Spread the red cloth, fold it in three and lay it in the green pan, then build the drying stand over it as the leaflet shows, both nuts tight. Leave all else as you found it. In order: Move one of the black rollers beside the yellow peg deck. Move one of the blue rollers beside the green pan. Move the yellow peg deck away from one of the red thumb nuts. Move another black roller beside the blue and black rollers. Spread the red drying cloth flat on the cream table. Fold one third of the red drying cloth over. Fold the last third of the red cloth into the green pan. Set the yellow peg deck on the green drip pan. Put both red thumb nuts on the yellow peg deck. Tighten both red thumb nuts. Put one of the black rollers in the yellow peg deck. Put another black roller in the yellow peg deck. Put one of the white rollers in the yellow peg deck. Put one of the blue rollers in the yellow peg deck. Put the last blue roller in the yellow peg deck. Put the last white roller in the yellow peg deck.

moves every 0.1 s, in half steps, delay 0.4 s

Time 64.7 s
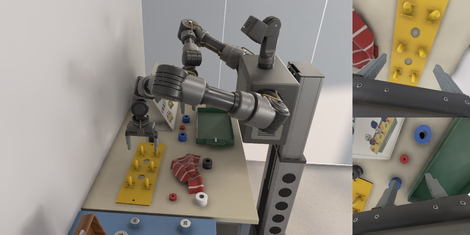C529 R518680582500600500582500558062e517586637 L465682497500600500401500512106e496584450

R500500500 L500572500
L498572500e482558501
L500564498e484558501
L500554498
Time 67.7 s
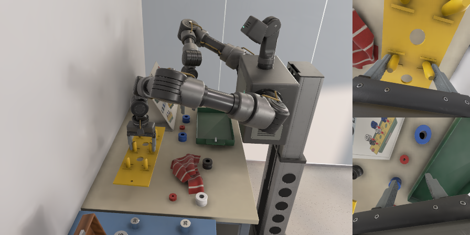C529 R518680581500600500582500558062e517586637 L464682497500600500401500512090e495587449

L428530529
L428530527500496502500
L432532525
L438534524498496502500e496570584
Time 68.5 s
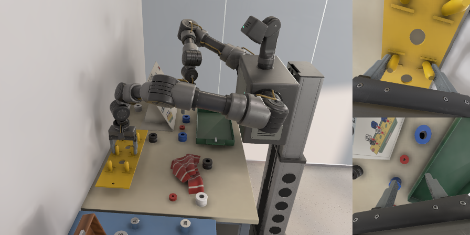C529 R518680581500600500582500558062e517585637 L439694506501600500400501509090e490606477

R494506472 L500530500
R486516447 L502526500500500500514
R478524420 L500514500
R473528404 L500498498
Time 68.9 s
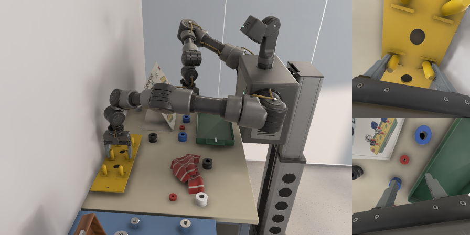C529 R518681581500600500582500558062e517586637 L435703508500600499400500507090e490615482

R471530394e458520389 L502470500
R469530394 L502440498
R471530396 L508420495500492500500
R473530400 L521416485500482500500
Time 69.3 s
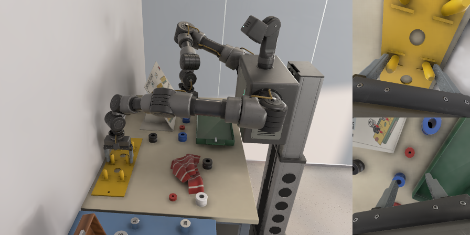C529 R514684569500600500582500558062e508590621 L435707508500600500400500508104e490618483

R476524414 L544420467500458498500
R483518435 L564424450500438500500e504430386
R491510463 L564434448500438500500e513430393
R497502488 L553450460500450500500e519438425
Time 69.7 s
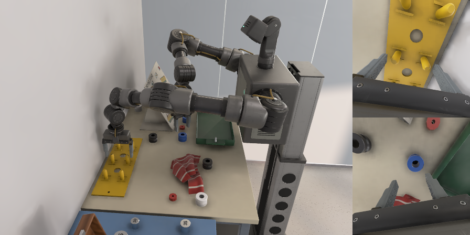C529 R508691547500600500582500558062e502595599 L436695508500600500400500504104e490606477

L534472478500470498500e513464461
R500500504500500500500
hold
L498504498500500498500
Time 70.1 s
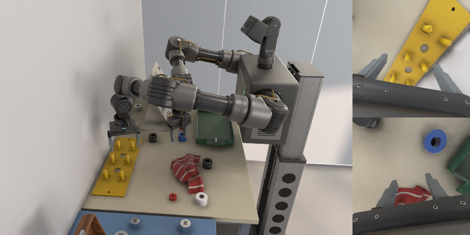C529 R505694535500600500582500558062e501598590 L449679497499600500408499462104e492592456

L500502498
hold
R502498502 L502498502
hold
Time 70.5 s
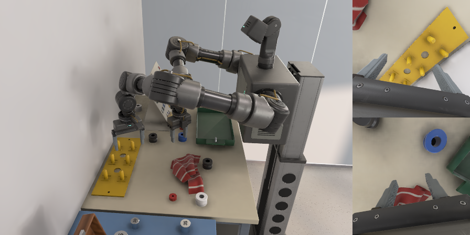C529 R505694536500600500582500558062e502598590 L450678497500600500410500457104e493591455

L502500500
hold
hold
hold
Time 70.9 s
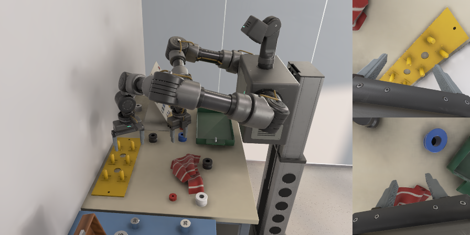C529 R505694536500600500582500558062e502598590 L451678497500600500410500457104e493591455

R502494500 L500494500
R500480500e500478500 L500482500e500482500
R500464500e500460500 L500464500e500464502
R500454500e500452500 L500454500e500454502
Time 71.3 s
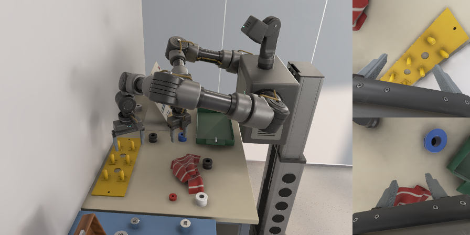C529 R505694536500600500582500558062e502598590 L451678497500600500410500457104e493591455

R502456500e500456500 L502454500e500456500
R500462500e500462500 L500462500e500460500
R500480500e500478500 L500480500e498478498
hold
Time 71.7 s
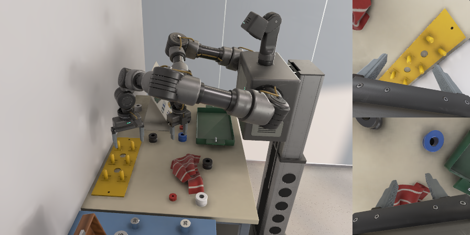C529 R505686536500600500582500558062e502591590 L451670497500600500410500457104e493585455

hold
hold
hold
hold
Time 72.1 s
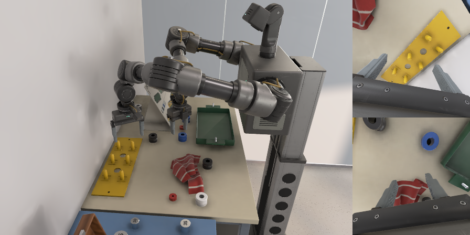C529 R505683536500600500582500558062e502586590 L451667497500600500410500457104e493580455

B496500506
B488500520
R502498498 B477499537
L509494493 B468498553
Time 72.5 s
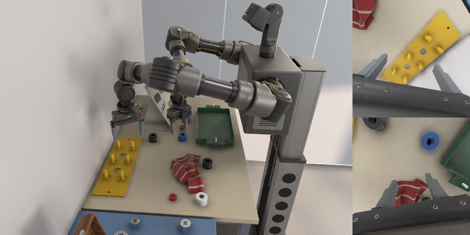C529 R505683536500600500582500558062e502586590 L451666497500600500410500457104e493580455

B462498562
R507496495 L507496495 B458497567
B458497567
L499500504 B462498561
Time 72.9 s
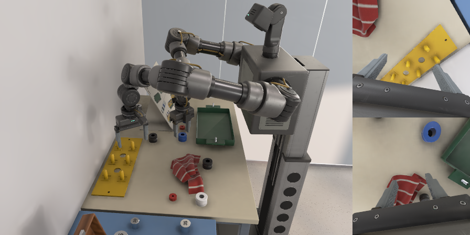C529 R512683526501600500576500565062e504586579 L462667482500600500414500449104e509580444

B468499549
B477499536
B488500519
R495502502 L492502503
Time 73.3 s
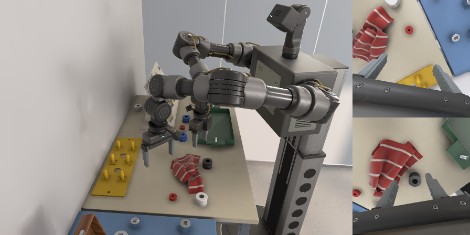C529 R532682507500600500562500579062e513586559 L492666454500600500426500433104e544580426

hold
hold
L502500501
hold
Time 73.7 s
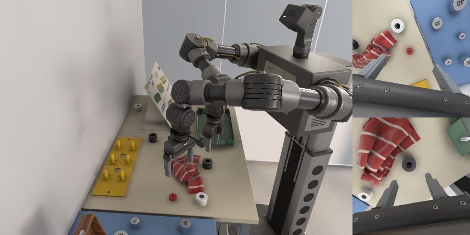C529 R540682502499600500556500583062e518586552 L503666447499600500430500428104e557579422

hold
hold
hold
hold
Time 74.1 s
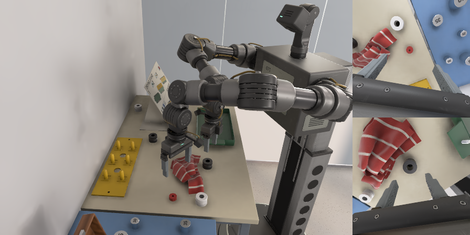C529 R540682503500600500556500583062e518586553 L502666447500600500430500429104e556580423

hold
R499528502
R495558502
R490578502
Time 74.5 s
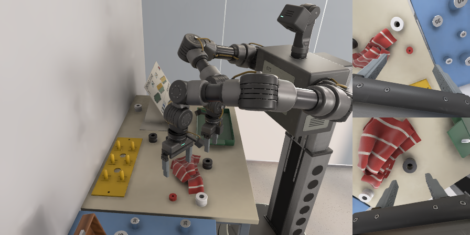C529 R539683503500600500556500583062e518586552 L502667447500600500430500428104e556580423

R488578501
R493568501
R499558502
R502550501499502502500
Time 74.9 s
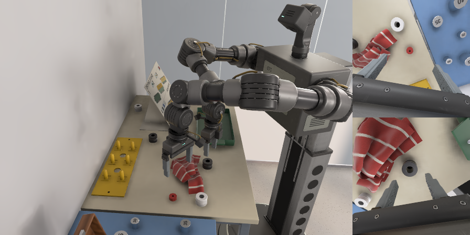C529 R538695503500600500556500583062e516594551 L502666447500600500430500428104e556580423

R500546500
R499528502
R500510500
R500500500
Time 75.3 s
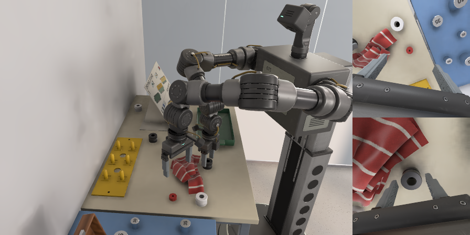C529 R538706503500600500557500582062e516604550 L502666447500600500430500428104e556580423

R500498500500500500460
R500498500500500500460
R500500500500500500460
R500500500500500500460
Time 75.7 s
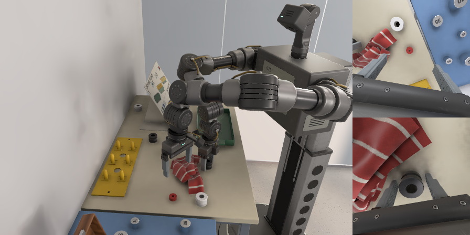C529 R537709503500600500557500582062e516607549 L502666447500600500430500428104e556580423

R500500500500500500490
R500500500500500500490
R500496500500500500490
R502476501
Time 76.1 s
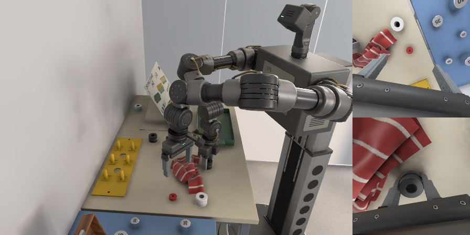C529 R537709503500600500557500582045e516607549 L502666447500600500430500428104e556580423

R502452501
R500436500
R500430500
R500432500
R502442501
R502466501
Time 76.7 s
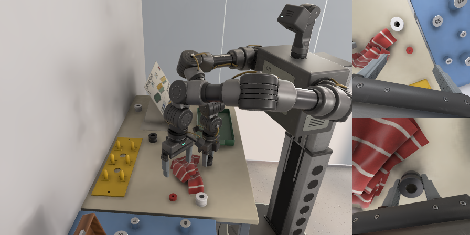C529 R537701503500600500557500582045e516600551 L502666447500600500430500428104e556580423

R500488500
hold
hold
hold
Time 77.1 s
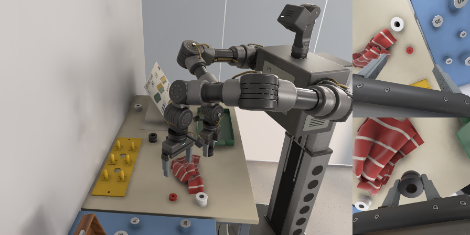C529 R538689503500600500557500582045e516592552 L502666447500600500430500428104e556580423

hold
R478502523500502500500 L512510527500494500460
R455502550500504500500e481492557 L522522558500486500460
R433504575498506499500e475494585 L530534588500482500460
R420504589498508499500e476494601 L533538605500478500460
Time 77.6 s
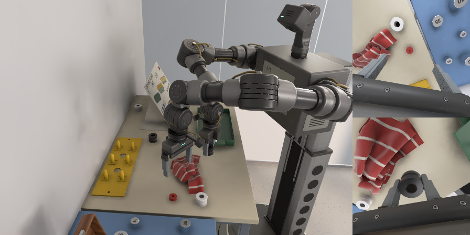C529 R537689503500600500557500582045e516592552 L502666447500600500430500428104e556580423

R414506597500510500500 L540542610500476500471e476518548
R418506594500510500500 L542542607500476500500e476512557
R419504591500508500500 L542540607500476500500
R417506592502508501500 L542542607501476498500
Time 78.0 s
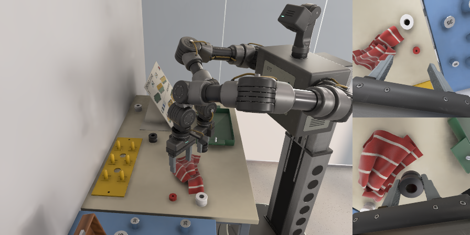C529 R527690514500600500560500580045e512591568 L507672460500600500438500422065e553584427

R414504593502508501500 L541542609503476499500
R417506590500510500500 L539542608502476501500
R432510577499508502500 L539542608500476500500e482536582
R449518558501506503500 L539540603500476500500
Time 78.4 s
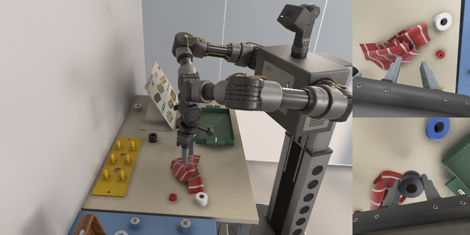C529 R509691533500600499565500576045e510591589 L515680483500600499453499412042e548589440

R472530533 L534534586500480500500
R488540512 L525526566502484501500
R498546499500500500500 L515514535
R499550497
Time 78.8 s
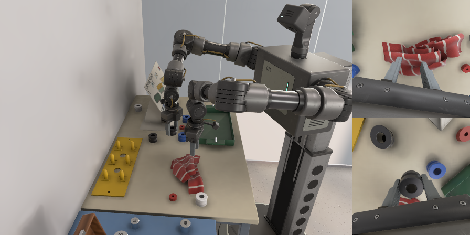C529 R493693551500600499569500572045e510593602 L523690506500600499469500405042e544597456

R499548497
R503544499500500500512
R503526499
R500510500
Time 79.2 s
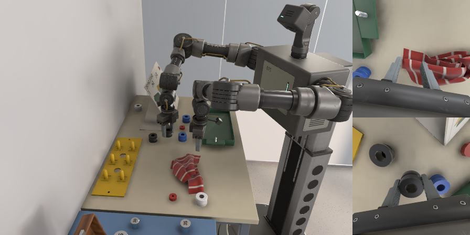C529 R491702554500600500570500571045e509600601 L528694518500600500478500402042e543601464

hold
R500494500
R501470498
R502446501
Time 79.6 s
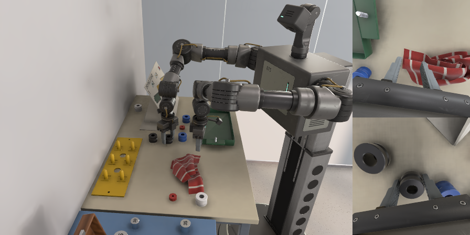C529 R491710554500600500570500571057e509604600 L528694518500600500478500403042e543601464

R509426504500502500500e508446517
R517416510500504500500e513434525
R533410519500508500500
R542410528500512500500
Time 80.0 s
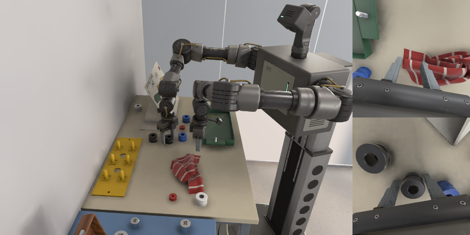C529 R490706554500600500570500571057e509600601 L528694518500600500478500403042e543601464

R541422525501510498500
R533440519501508498500
R517468510
hold
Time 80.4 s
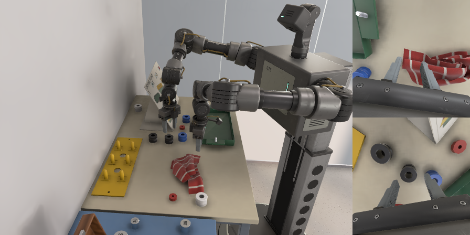C529 R497686557499600500574501568057e513587609 L528694518500600500478500403042e543601464

R500500500
hold
hold
R502500501
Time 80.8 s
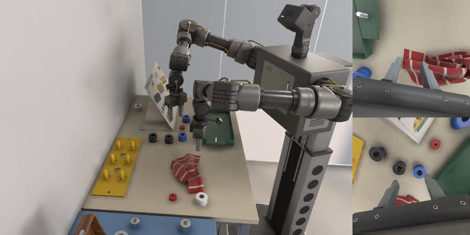C529 R501678560500600500576501565057e516582613 L528694518500600500478500403042e543601464

L500516500500502500500
L497544501500510500500
L499564502500514500500
L498562504500512500500
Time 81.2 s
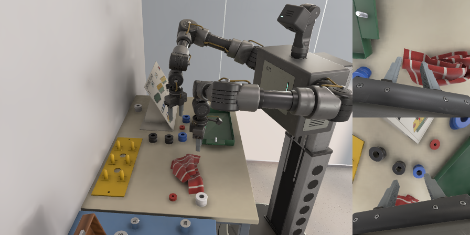C529 R501678560500600500576500565057e516582613 L528694518500600500478500403042e543601464

L499550502500508500500
L500538500
L500524500e499514506
L500510500500498500500e500504504
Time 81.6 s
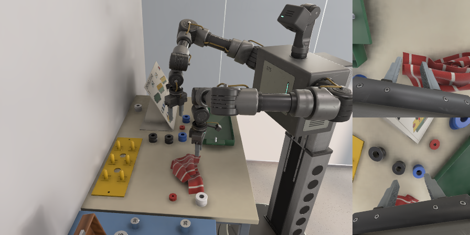C529 R501678560500600500576500565057e516582613 L527706518500600500470500405042e543609466

L500506500500496500490
hold
L500504500502498501490
L500504500502496501490
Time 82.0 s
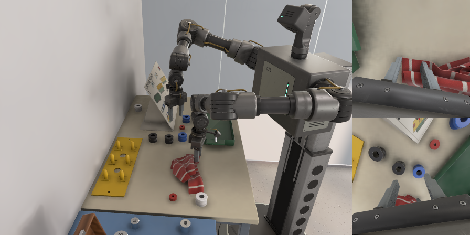C529 R501678560500600500576500565057e516582613 L527710518500600500469500405042e543612467

L500506500500496500490
L502506501500496500490
L502504501501496498490
L502504501501496498490
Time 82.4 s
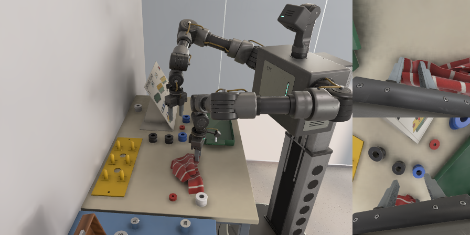C529 R501678560500600500576500565057e515582613 L527710518500600500472500404032e543612467

L500506500500498500493
L502506501500498500493
L502504501500496500500
L502502501
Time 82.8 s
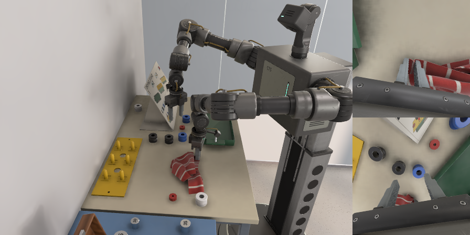C529 R501678560500600500576500565057e516582613 L527710518500600500474500403013e543613467

L502502501501496498500
L502500501
L503498499500498500500
L503498499500498500495
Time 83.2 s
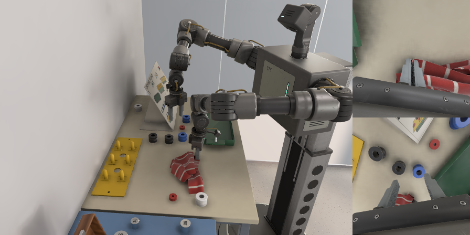C529 R501678560500600500576500565057e516582613 L527710518500600500476499403004e543613467

hold
L500500500
hold
hold
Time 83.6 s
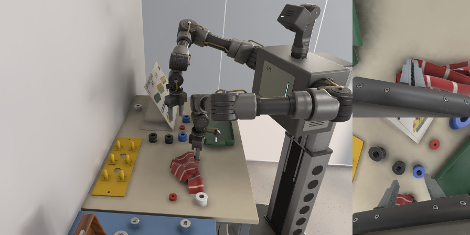C529 R501678560500600500576500565057e516582613 L527710518500600500478500402003e543613467

hold
L508472501504500500500
L520444500509502500500e496460465
L536434499516506499500
L555442501520510496500
L568454500525514494500
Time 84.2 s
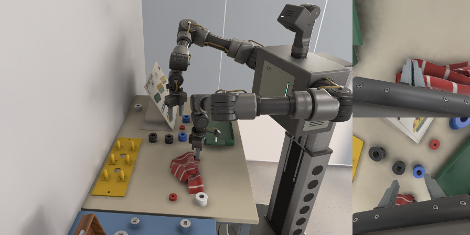C529 R501678560500600500576500565057e516582613 L528706519500600502478502402003e543612465

L578466502529518494500
L581474501531520494500
L581474501530520496500e515518423
L576474502528518497500e514514431
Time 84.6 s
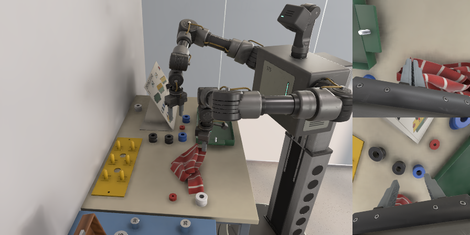C529 R501678560500600500576500565057e516582613 L538696519502599514472514405003e544606452

Re501498498 L567476502525516498500
L539486500516510498500
hold
L502504501
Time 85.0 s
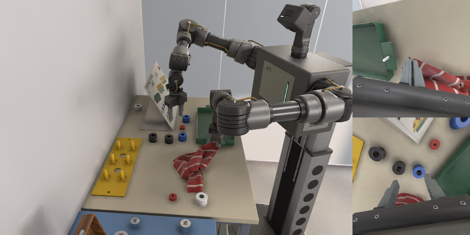C529 R501678560500600500576500565057e516582614 L555690519507594534460534415003e547609436

hold
hold
hold
L495482472493508506500
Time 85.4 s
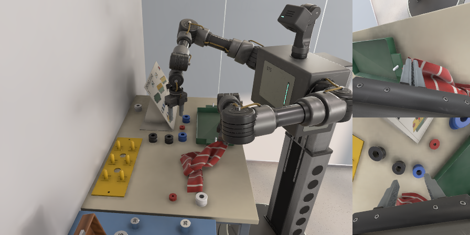C529 R501678560500600500576500565057e516581613 L560688519510591540457540419003e548610432

L487464441485516513500
L483456426479522517500
L484458420477526516500
L489468414476528515500
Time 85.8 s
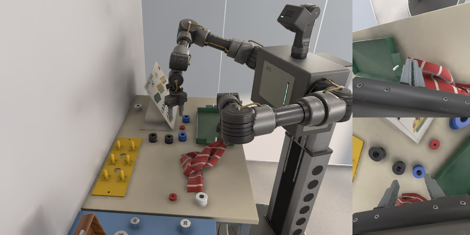C529 R501678560500600500576500565057e516581613 L559687517509592538455538419003e548608431

L492482406476530513500
L497498404475532511500
L502510404475532506500e515476476
L503514411476532504500e513480482
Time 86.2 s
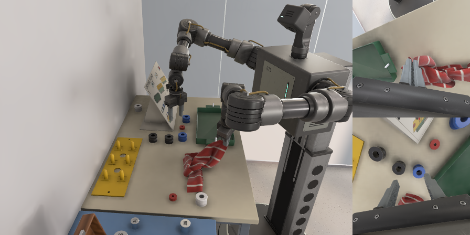C529 R501678560500600500576500565057e516581613 L556679500503597523437520425003e551593426

L503514425479528503500e510476487
L503508455488516501500e508480497
L501502483e504490502
Le500502500
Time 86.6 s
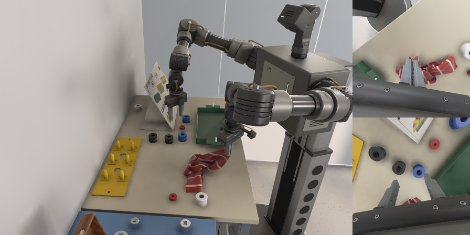C529 R501678560500600500576500565057e516581613 L556680481501600506420504440003e555588420

hold
hold
R522508475500498500483
R545520448500494500500
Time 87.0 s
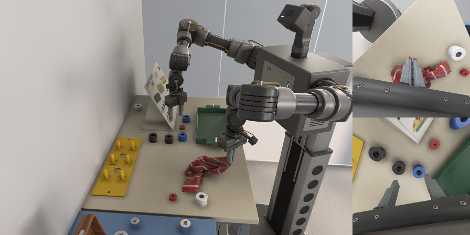C529 R501678560500600500576500565057e516581613 L556681475500600500416500445003e556586420

R563530423500488500500
R574534410500486500500
R580534407500486500500
R582536406500486500500
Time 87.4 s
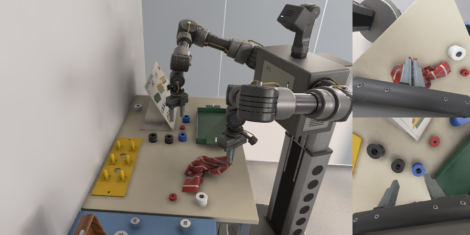C529 R507681554500600500574500567040e514582609 L556681475500600500416501445003e556586420

R580536407500488500500e495524381
R577534412500488500500e503524383
R569530421498488499500e509524399
R552522438498490499500e511522424
